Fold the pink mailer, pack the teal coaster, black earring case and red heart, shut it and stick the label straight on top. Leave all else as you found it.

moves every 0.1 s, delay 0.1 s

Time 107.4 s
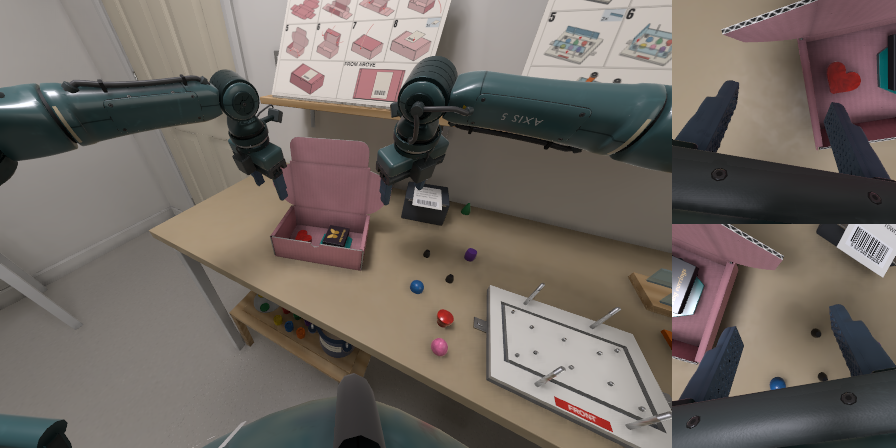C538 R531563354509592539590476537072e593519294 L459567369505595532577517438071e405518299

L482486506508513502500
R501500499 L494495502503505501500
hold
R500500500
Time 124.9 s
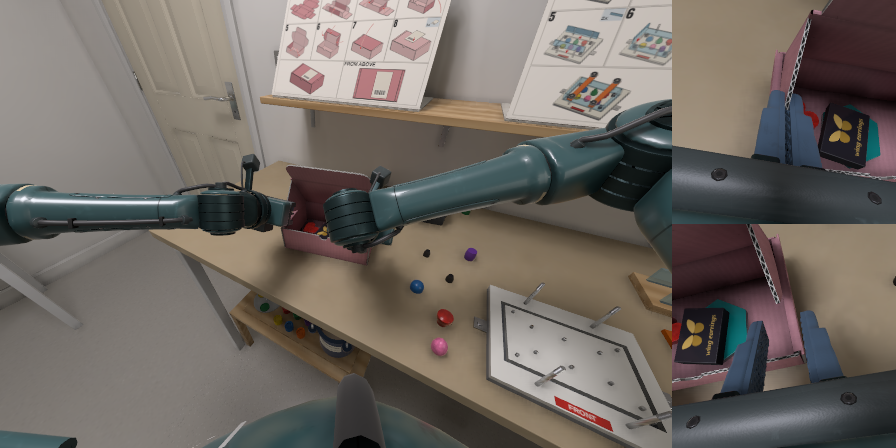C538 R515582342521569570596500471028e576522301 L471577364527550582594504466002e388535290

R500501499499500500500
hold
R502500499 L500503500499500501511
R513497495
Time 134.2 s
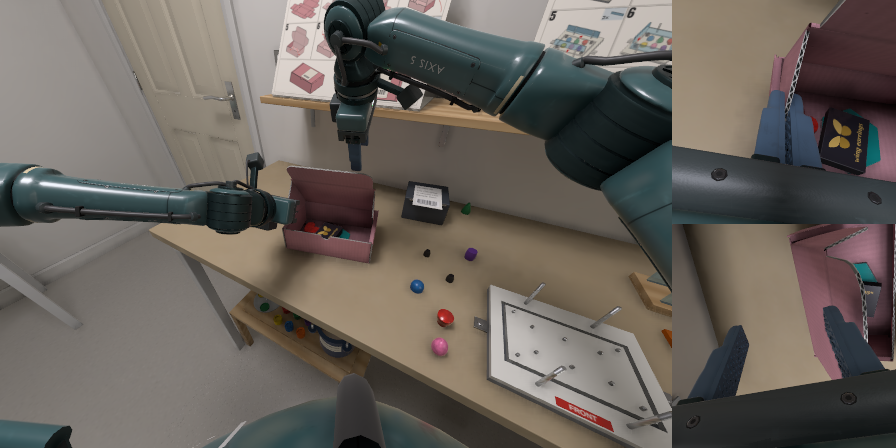C538 R510546363511592539476540412062e564516302 L472577365524550583595504470002e392527292

R500500500
R496504499499500500500
R489511498497500501500
R487514494497499501504
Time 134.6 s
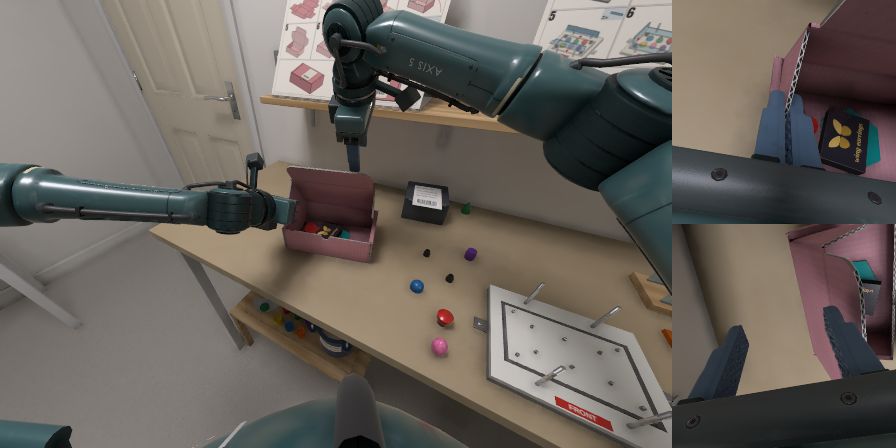C538 R508548362510592537476539411062e563517302 L472577365524550583595504470002e392527292

R491513490
R495514488501500500504
R496518489502500499500
R497521493503500499500
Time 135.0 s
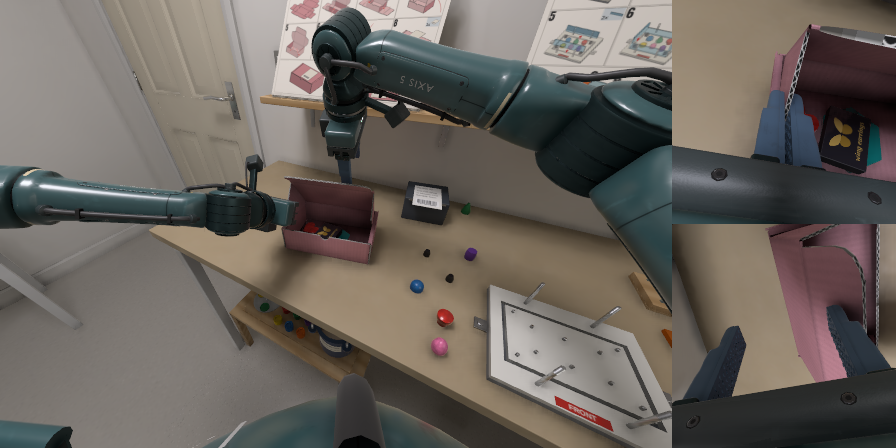C538 R505552358510592538476539411068e564519303 L472578365524550583595504470002e392528292

R498524497505500498500
R500524500508500498500
R501521503510500497500
R501518505510500497493
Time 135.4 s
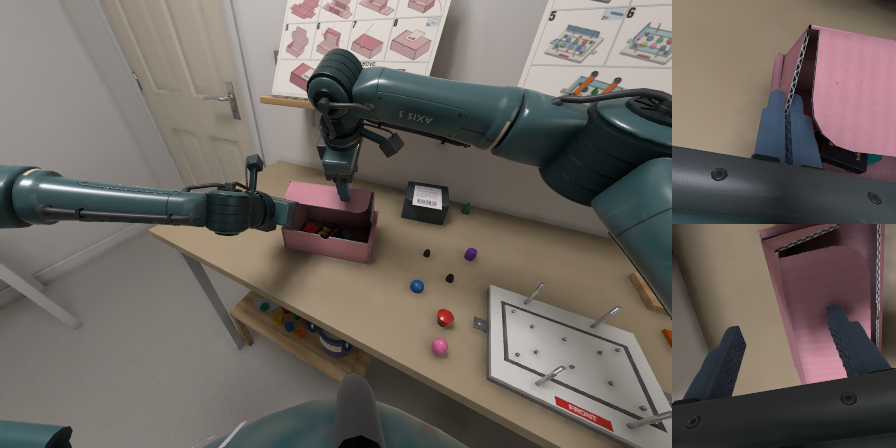C538 R505560357512588546477548415067e567522303 L472578365525550583595504469002e392528292

R501517506509500497500
R503519509508500497483
R505521511507500497500
R506522512505501498488
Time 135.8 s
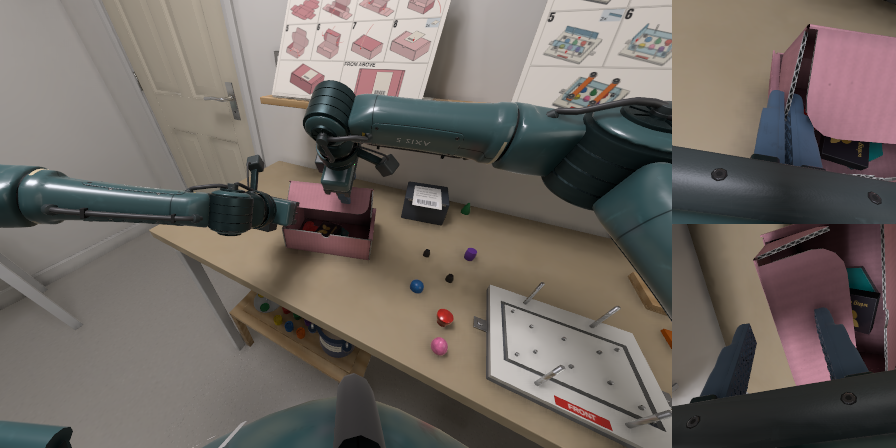C538 R505563359514581557479559422049e568523304 L472578366522550584596505471002e392528293

R506524514
R506522512500501498486 L502499497499503499509
R505523508 L502499497499502499500
L501499496498501499520
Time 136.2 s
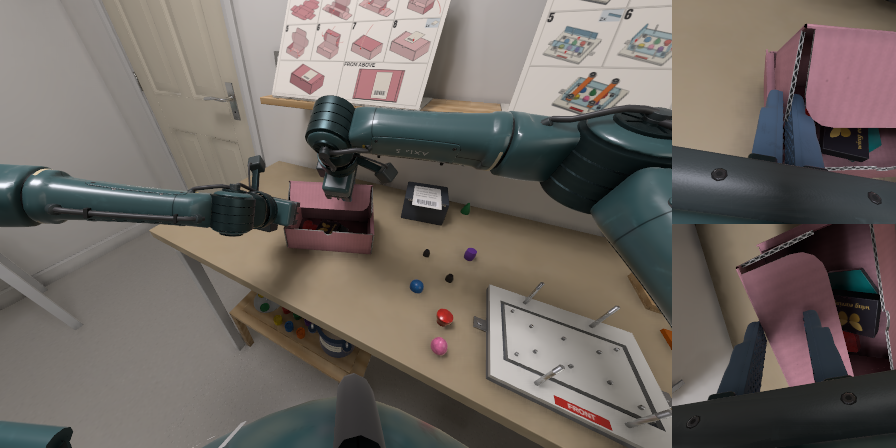C538 R505566361515578560480562424032e568524304 L472578366522550584596505472004e393528294

R505521506
hold
hold
hold
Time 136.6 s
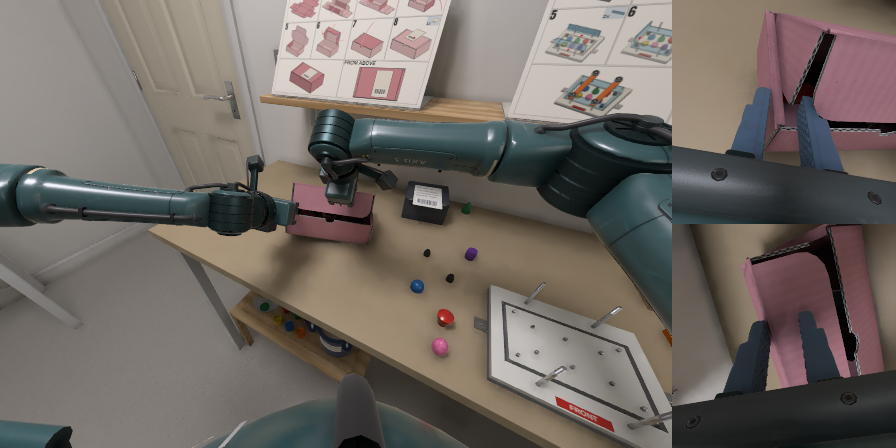C538 R506570362517579560480562424025e569526304 L471578365522551583596505472023e392528293

R498503501500500501500
L500503494499502500500
R498504500 L496510484495502502503
R498505498 L484510481491500502504
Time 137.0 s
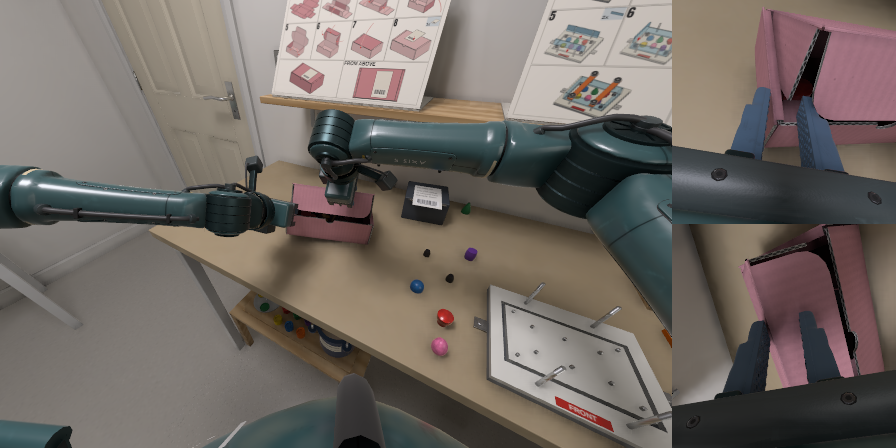C538 R506570362516579560480562424025e568526304 L471579363523553582595505470024e392528292

R500505497501500500500 L467501488489496500500e480491477
R499505495503500499500 L456491494491495499500
R498507493504500499500 L454484497495497499500
R497511491504500499500 L465486498
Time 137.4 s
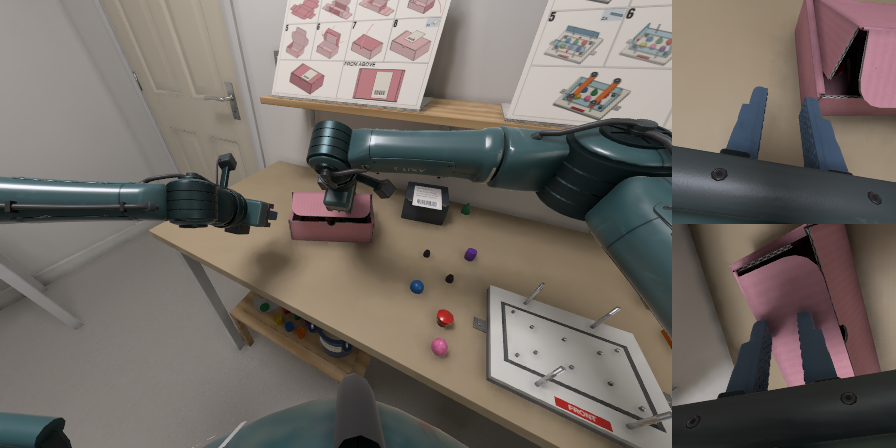C538 R506572360516577562480564426023e569527304 L456578358519563575597501474028e384526282

R497514491503500499500 L484493499
R497517491501500499503 L497499500500500501503
R498518491499500500500
R498516492492500502513 L500500501
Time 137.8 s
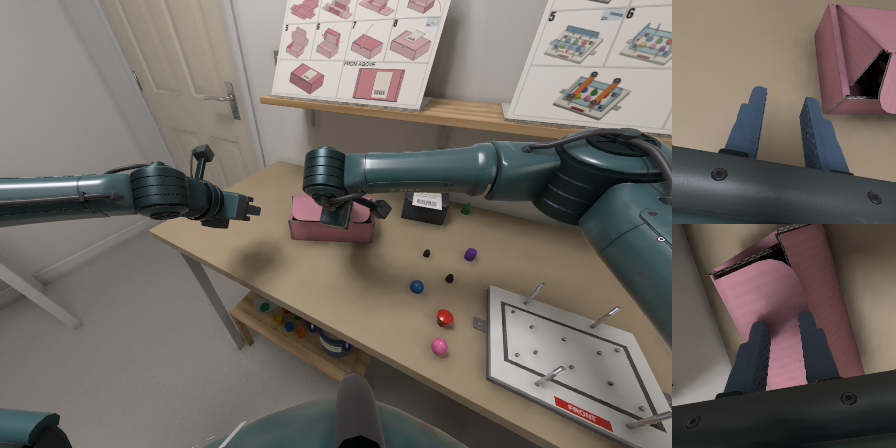C538 R504579356517575564481567428026e568529304 L450575357519564575597501474031e378527274

R498511492481500506500
R498507491473501508516
R497505489469500509500
R496505488470500509514
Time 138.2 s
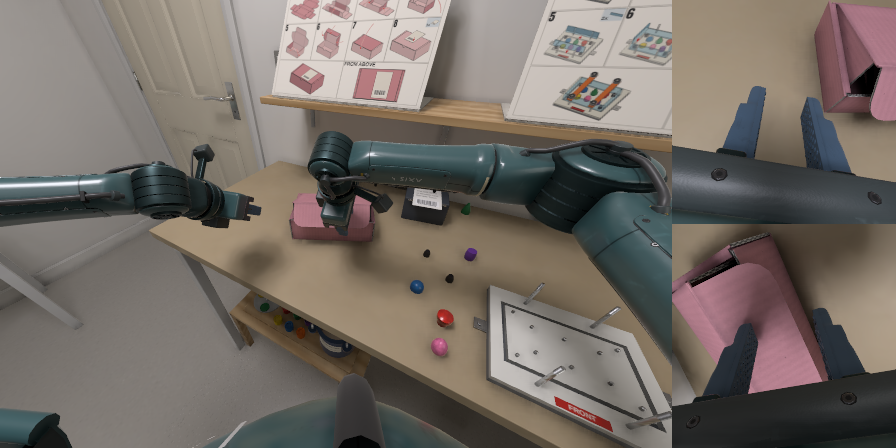C538 R503582352511591539476541412051e569532305 L450575357519564575597501475031e378527275

R496506488474500508500
R497508489480500506505
R497510492486500504500
R498511496492500502500
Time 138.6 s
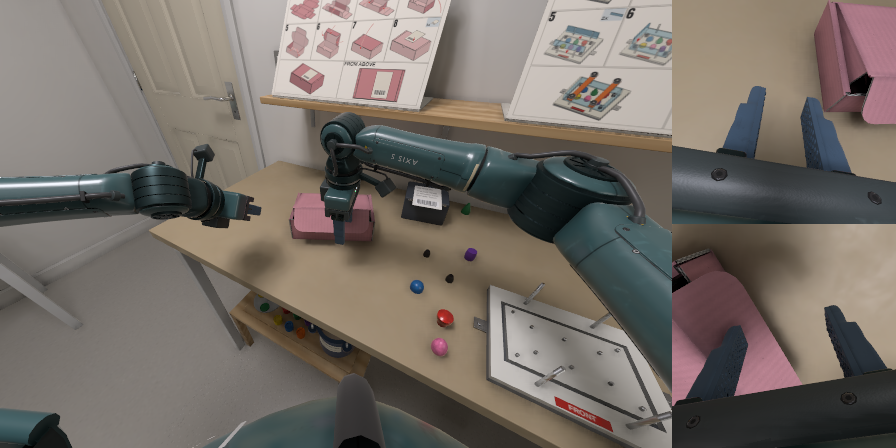C538 R502585347501600505474505404064e566537306 L450575357519564575597501475031e378526275

R500512498
R500510499
hold
hold
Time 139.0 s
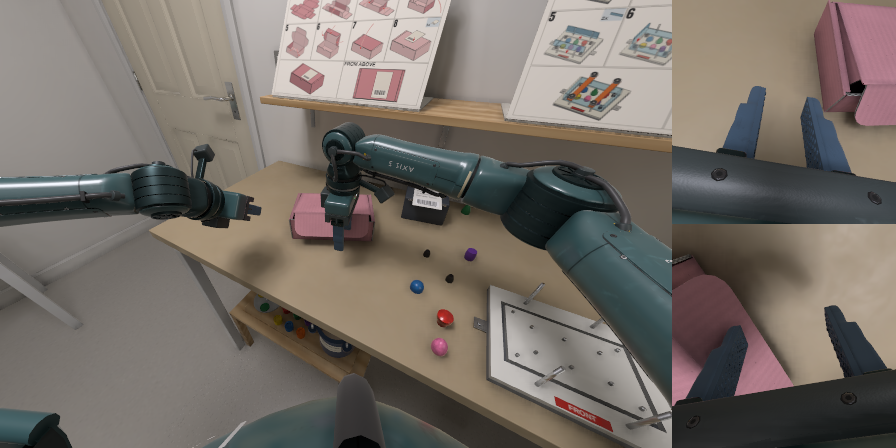C538 R502589346500600501474501403064e566539306 L450575357519564575597501475031e378526275

hold
hold
hold
L499500500
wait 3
R500485495 L502486512493504499486
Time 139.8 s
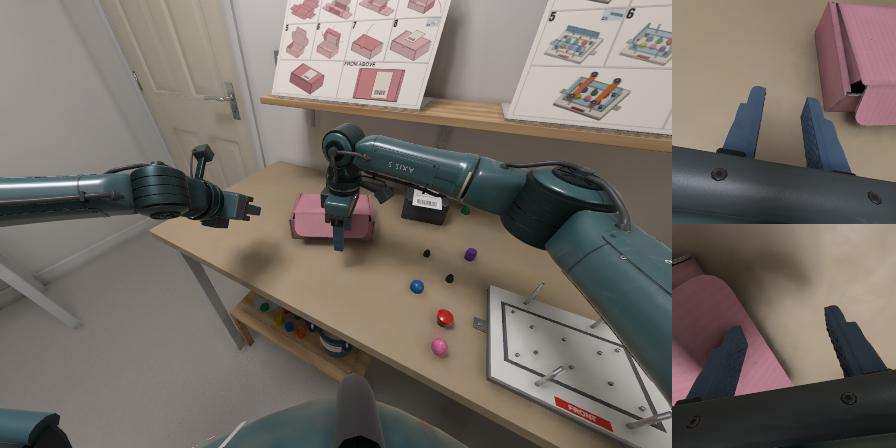C538 R502589346500600501474501403064e566540306 L449575357519564575597501475031e378527275

R499469489 L505472524486508497476e510488511
R499458487 L508463528484511496500e516488518
R499454489499500500503 L507464528483512497481
R497451493500499500500 L507462528483512497500
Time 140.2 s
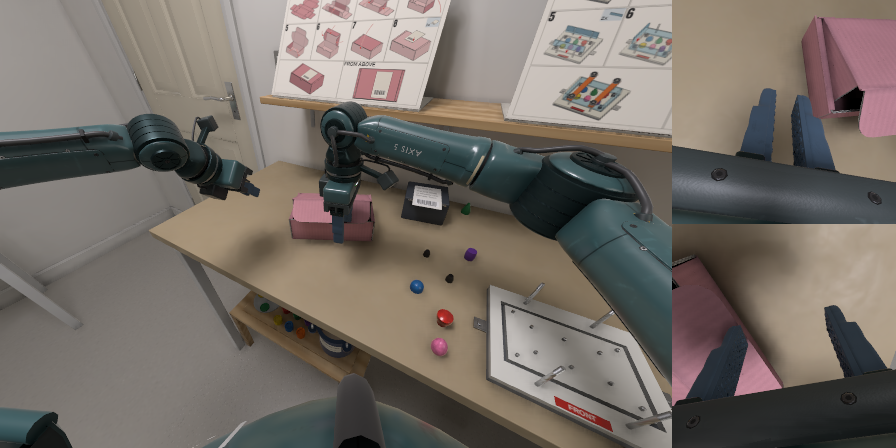C538 R502578342500600501474501403064e567534305 L451566366527574561594493466010e382522279

R495451497502497500504e491465494 L508463527484512496500
R493450501503495500500e489457490 L506474518489509497500
R492449503504494500500e485460489 L502489507496504498500
R491449503504493500500e481466488
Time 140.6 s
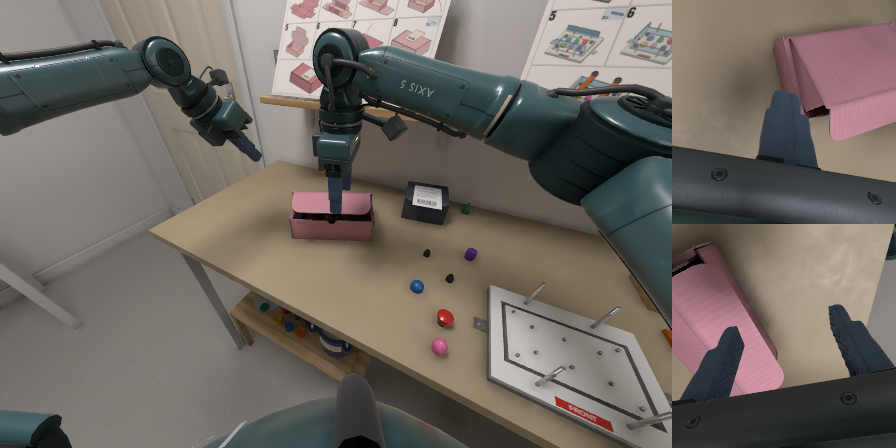C538 R500556341500600503478503403071e563519302 L454551376539584538586480454000e395517291

R490450503504493500500e479468486
R494464503503496500500e485477489
R498485501
hold
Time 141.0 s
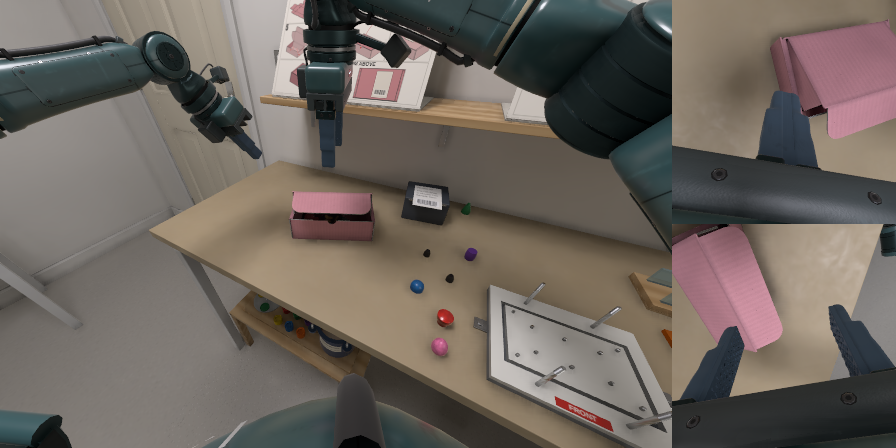C538 R496536342500600509487509401071e556506297 L454550377540584537586479453000e395517291

hold
hold
B501502497
B502508490
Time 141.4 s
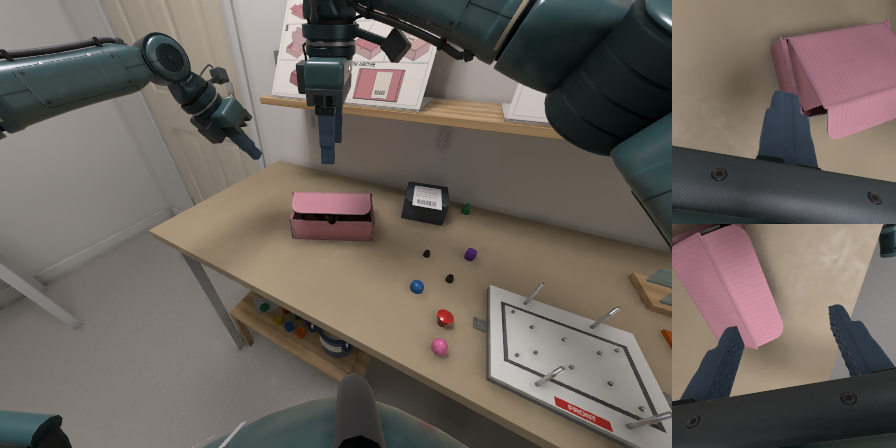C538 R496536342500600509486509401071e555506297 L453551377540584538586480453000e395518291

B504515481
B507521473
B509526467
B510530461
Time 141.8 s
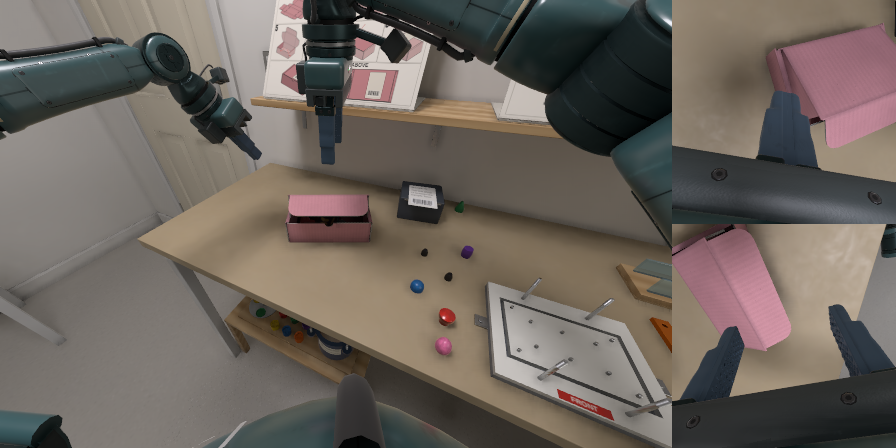C538 R496536342500600509486509401071e555506297 L453551377540584538586480454000e395518291

L500500500 B511533458
B511533457
B511532458
B510530460
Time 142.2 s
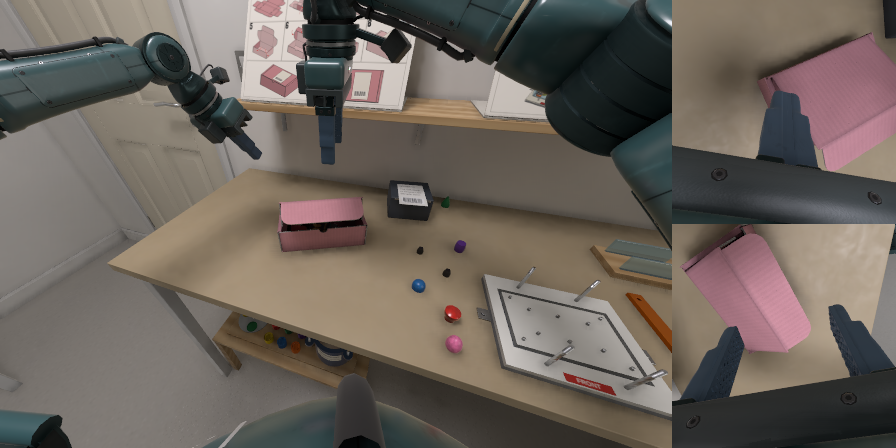C538 R496536342500600509486509401071e556506297 L454551377540584538586480453000e396517289

B509527465
B507523471
B505517479
B503510487
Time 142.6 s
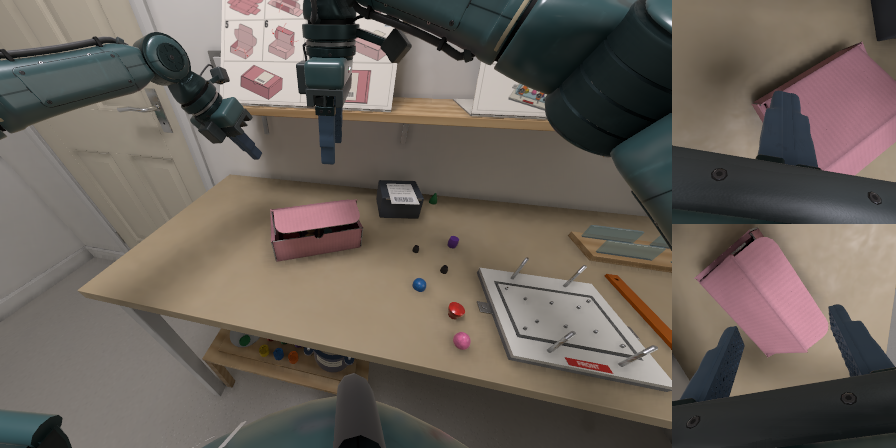C538 R496536342500600509486509401071e556506297 L454551377540584538586480453000e395517291

hold
hold
hold
hold
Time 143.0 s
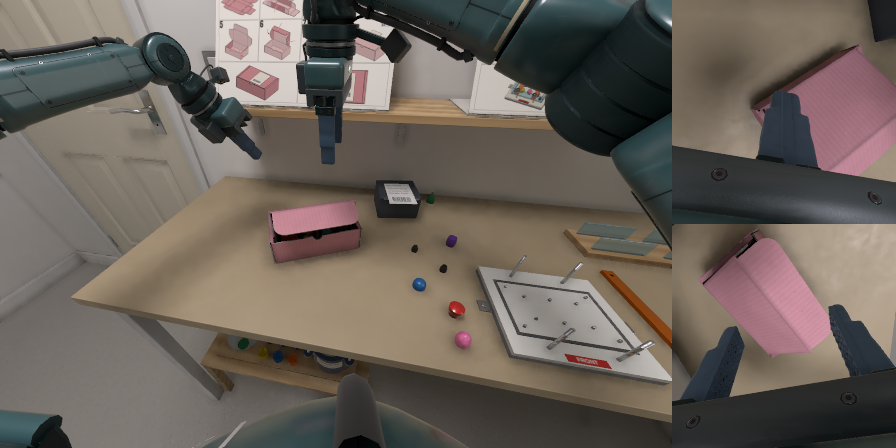C538 R496536342500600509486509401071e555506297 L454551377540584538586480453000e395518291

hold
R500501500 L500501500
R500505500e500505500 L500505500e500505500
R500513500e500513500 L500513500e500513500
R500520500e500520500 L500521500e500520500
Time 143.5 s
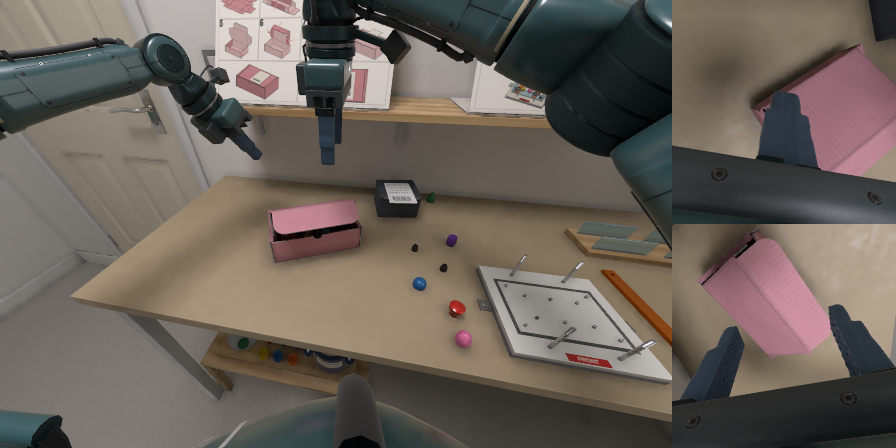C538 R496537342500600509486509401071e556506297 L454551377540584538586480453000e395518291

R500525500e501523501 L500525500e499523500
R500526500e502523501 L500525500e499523500
R500523500e501521500 L500522500e500521500
R500521500e500521500 L500521500e500521500
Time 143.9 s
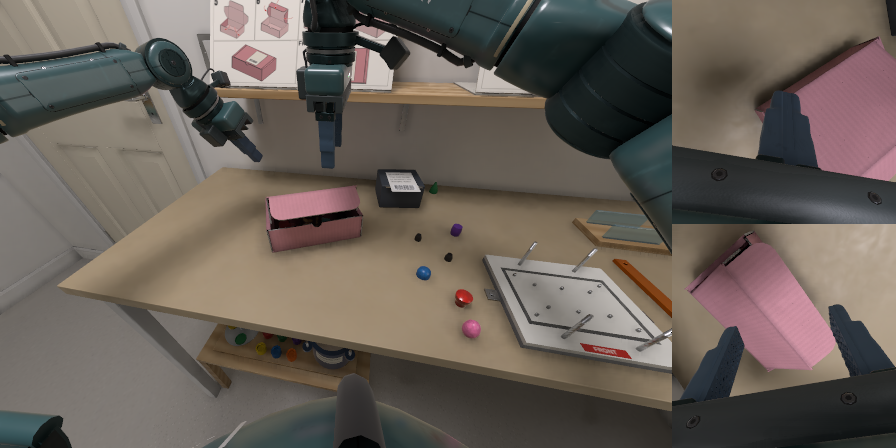C538 R496538342500600509486509401071e556506297 L454552377540584538586480453000e395518291

R500520500e500521500 L500520500e500521500
R500521500e500521500 L500521500e500521500
R500520500e500521500 L500520500e500521500
R500517500e499519499 L500518500e500519500
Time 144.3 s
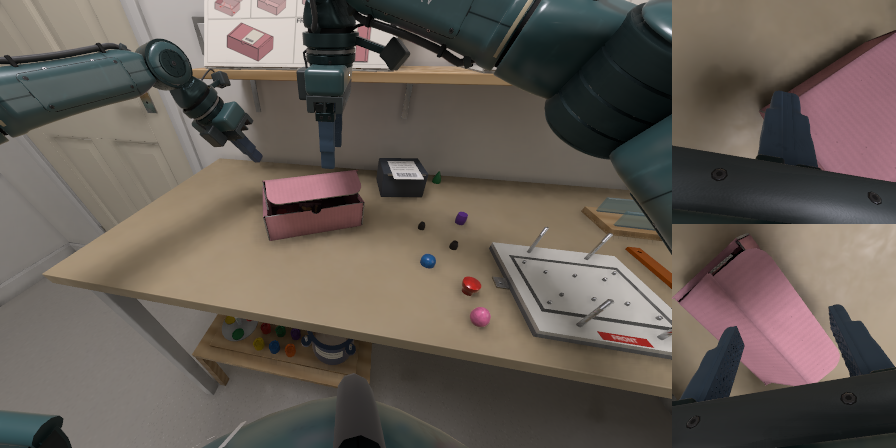C538 R496538342500600509486509401071e556505298 L454552377540584538586480453000e395517291

R500512500e497516498 L500512500e501516500
L500505500
hold
hold
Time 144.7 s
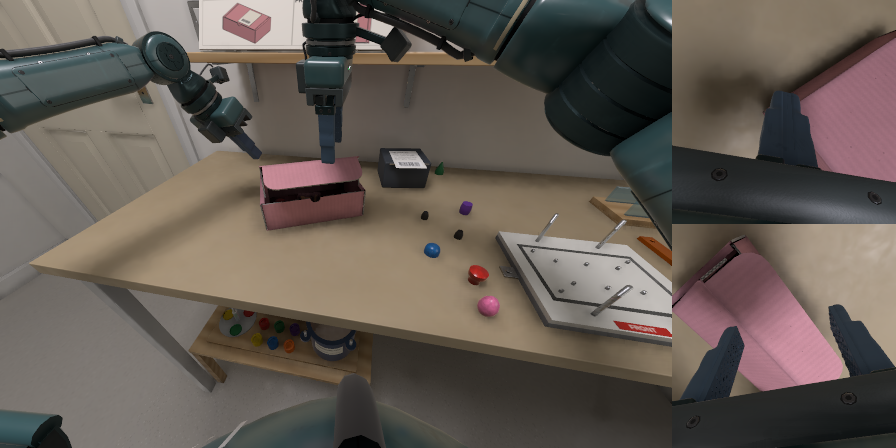C538 R496536342500600509486509401071e555506297 L454550377540584538586480454000e395518291

hold
hold
R490504504505493500500 L513516511494504499500
R480506508510485500500 L526530520489507497500
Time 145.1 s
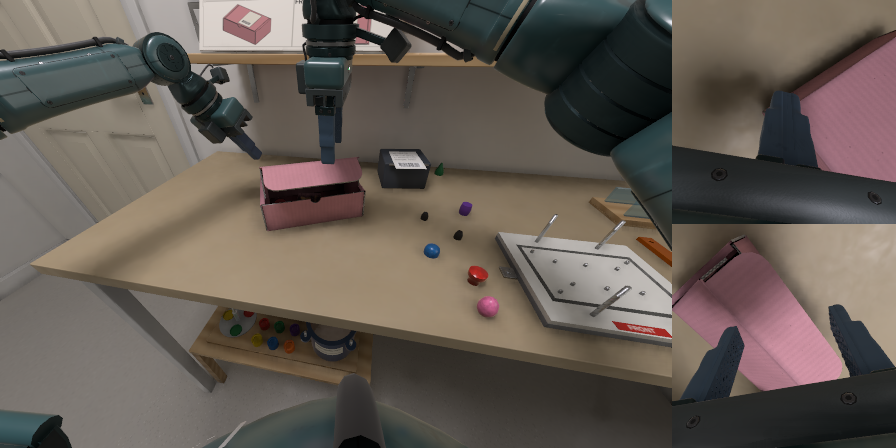C538 R495537343499599512490512401071e555506298 L456553379542584534585477452000e398519294

R477508510511482500500 L529539517490507498500
R476507509512482500500 L525535508494504499500
R476506509512483500500 L516522499
R478506509511484500500 L507509494
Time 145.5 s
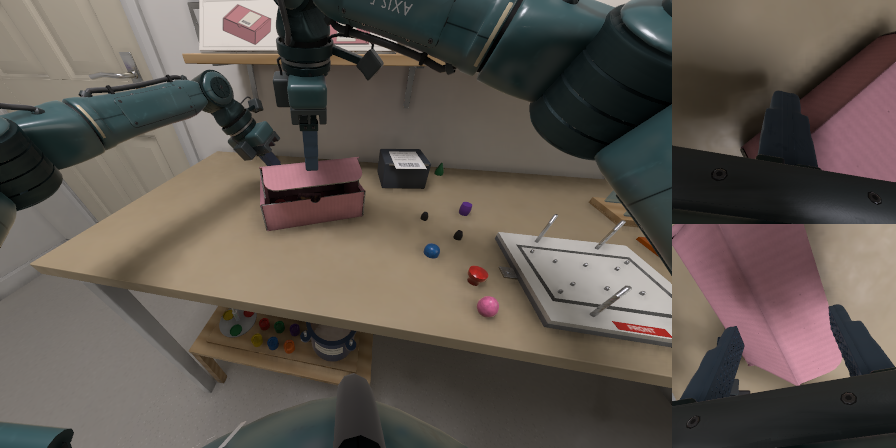C538 R485539346495596526514527405071e553507297 L466566383545587521581470449000e408525303

R486504505507490500500 L501502495500500499500
hold
hold
hold
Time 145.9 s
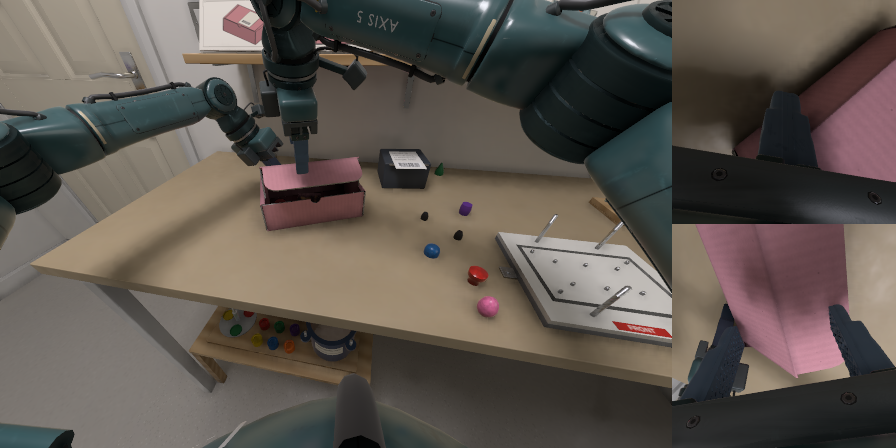C538 R481541348491594533525534409071e551508298 L467568381546586521581469449000e407526302

R499507502 L500500499
R498513504 L501501498e499496498
R498514504502499500500
R499511504504499501500
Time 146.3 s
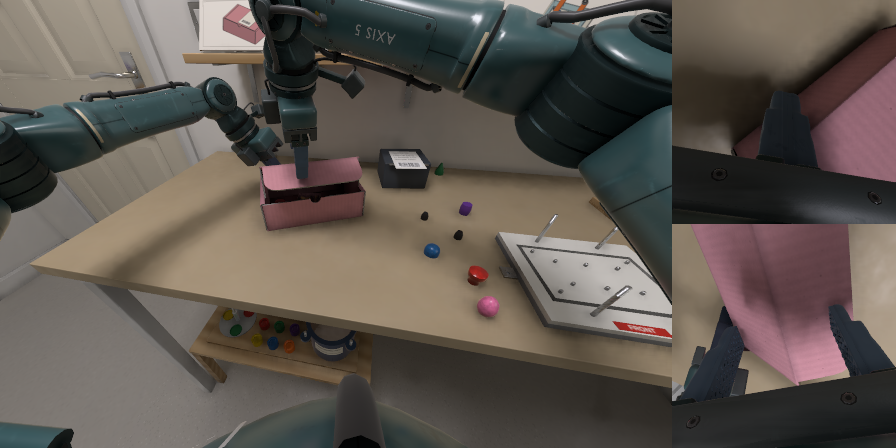C538 R480544349491594533525535409071e551509299 L467567381546586522581469449000e407525302

R500509505505500502500 L500501499
R500509506506501501497
R499508507507501501500
R498507507507500502496
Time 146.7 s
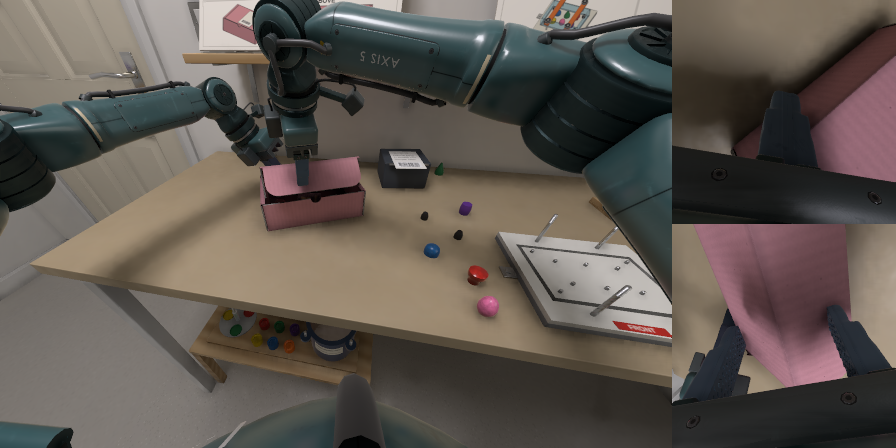C538 R480548351489590542524544413068e555511300 L467567381546586522581469449000e407525302

R498506507507500502500
R498505507507500501500
R499504505504500501500
hold
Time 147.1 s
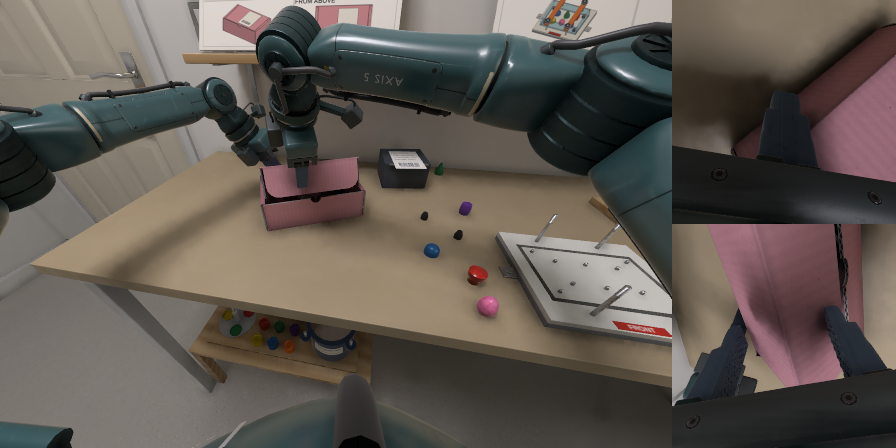C538 R479550353487586549523551417064e556511300 L467567381546586522581469449000e407525302

hold
hold
R499502505504500501492
R499503508508500502481
R498503508510500502500
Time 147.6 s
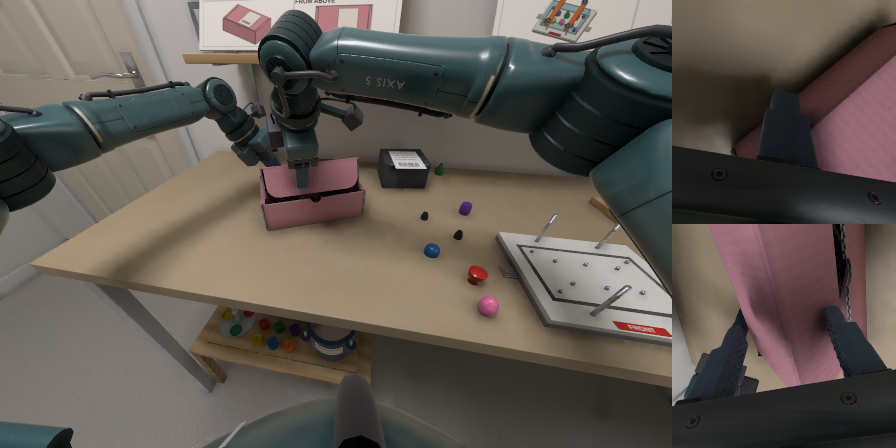C538 R479550354486585551523553418061e557512300 L467567381546586522581469449000e407525302

R498502507510500502483
R499502506509500502500
R499501505507500502489
R500503502504500501500
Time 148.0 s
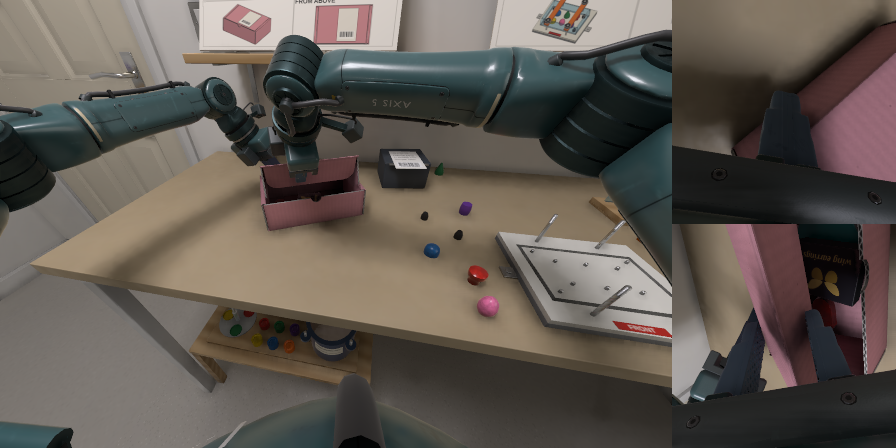C538 R478551356482576562521565427031e560512300 L467567381546586522581470449000e407525302

R501506499
R501509498
R501510498500501500500
R501510497499501500500
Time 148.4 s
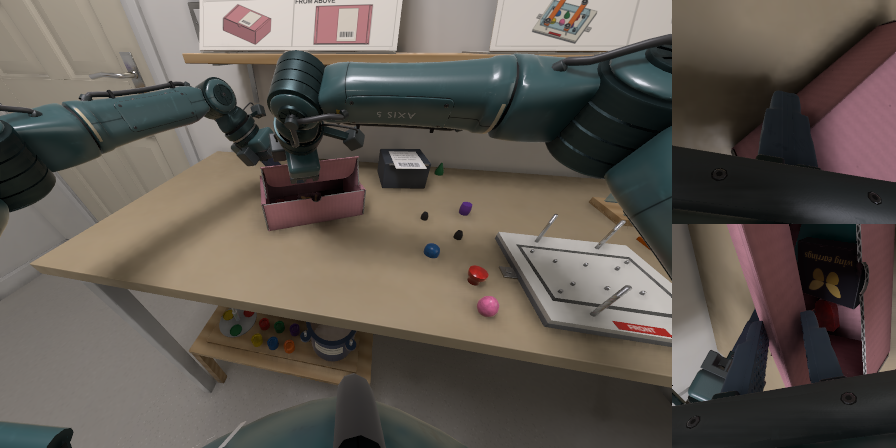C538 R478553356482574564520567429028e561512300 L467567381546586522581470449000e407525302

R501510496496500499510
R502510494486500496500
R503508492475501494520
R503506490470500493500
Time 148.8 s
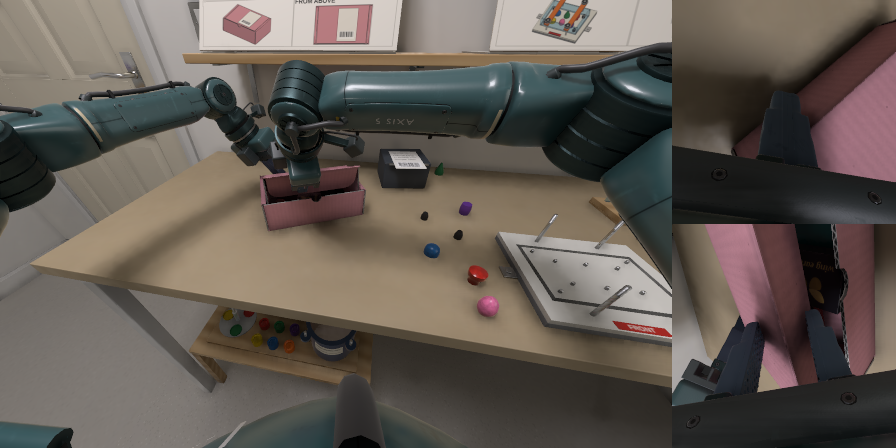C538 R479557353485583554522556420044e558514301 L467567381546586522581470449000e407525302

R502505488471500493513
R502508487479500495500
R502511487488499497504
R502512489492499498500
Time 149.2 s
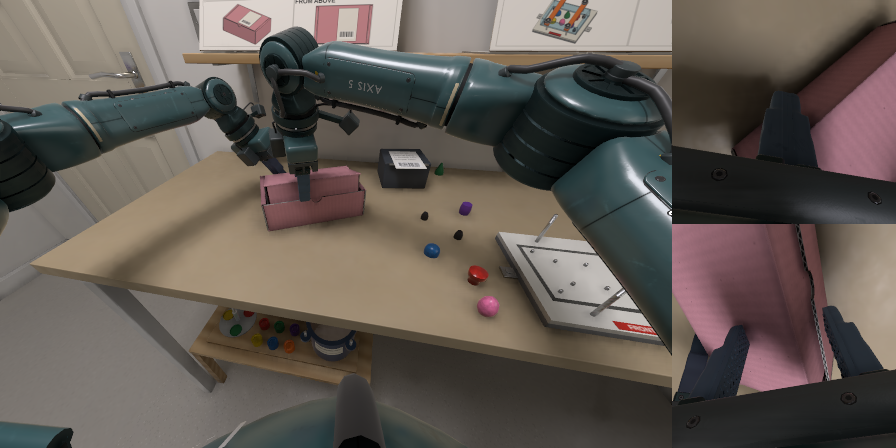C538 R480558349493597525525526407061e550516301 L467567381546586521581469449000e407525302

R501512492494500499500
R501512495
R501511496
R501508497499500499500
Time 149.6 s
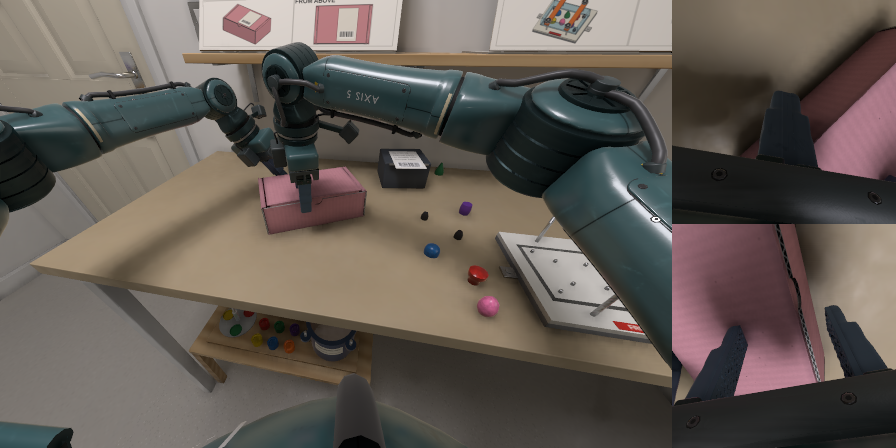C538 R481563346495598518526519405065e550518302 L467568381546586521581469449000e407525302

hold
hold
R503484500499500500497
R508465501502501500500
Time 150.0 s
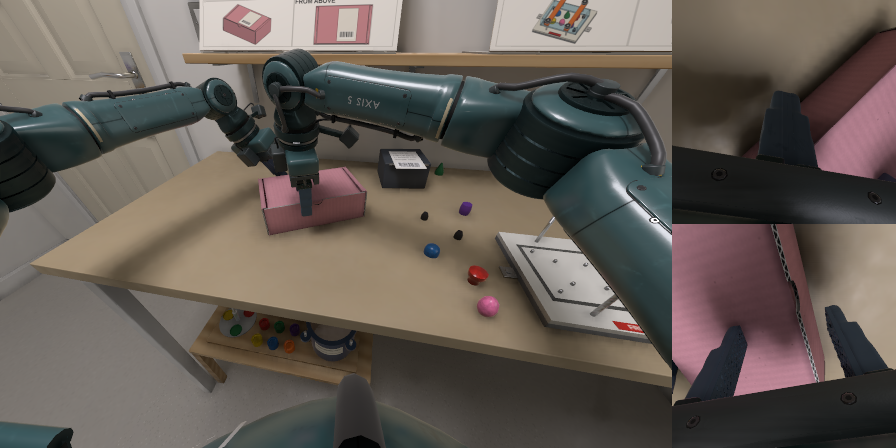C538 R481564346495598518526519405065e551519302 L467568381546586522581470449000e407525302

R522464506510503501495
R536475512517504501488
R546483516521505502500
R548485516522505503493
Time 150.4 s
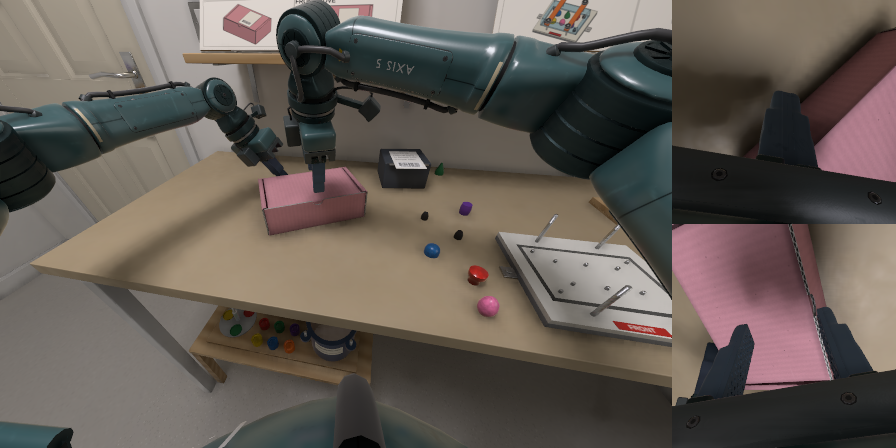C538 R493550350495593536521536409050e567510299 L467568381546586521581469449000e407525302

R550488516523506503500
R550491516523506502493
R551495516523506502500
R551499516524506502496
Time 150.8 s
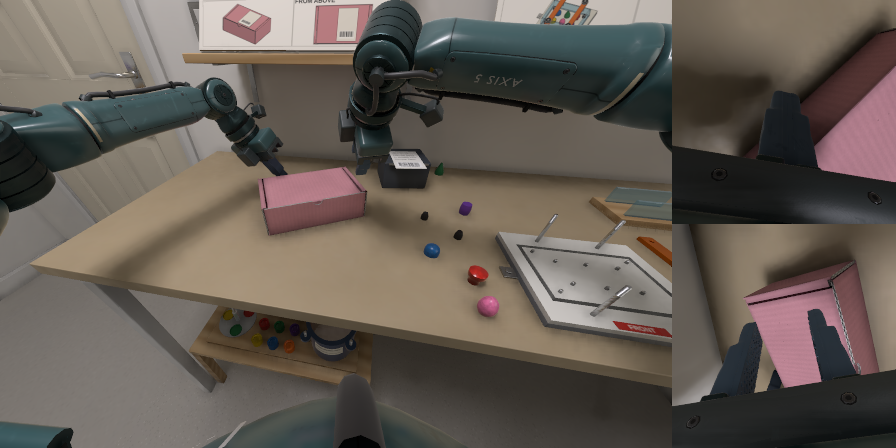C538 R512546356494578563513563423036e584510294 L467568381546586522581469449000e407525302

R550505515523506502500
R549510514522506502500
R548515513522506502500e534525483
R543517511520505501500e529525484
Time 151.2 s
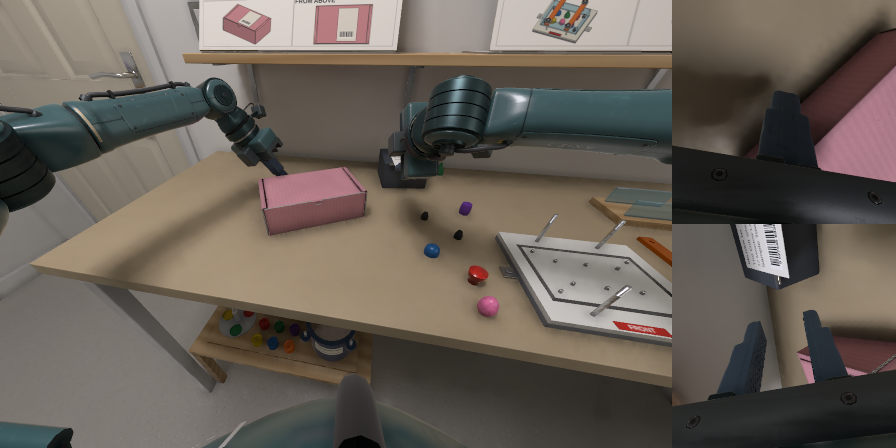C538 R533547363498552586503586448032e604517286 L467568381546586522581469449000e407525302

R525510506513503501500
R508503502
hold
hold
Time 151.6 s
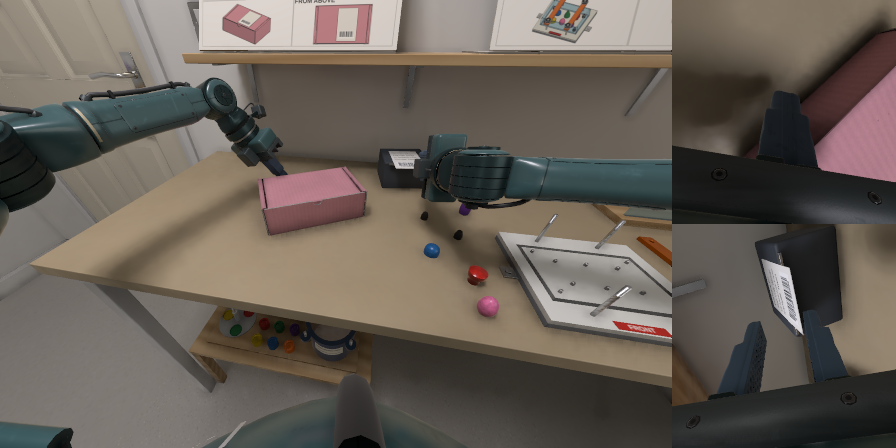C538 R545552366501534594499594466032e612524282 L467568381546586522581469449000e407525302

R498509513500499499500
R495518524
R496520527
R497513524500499500497
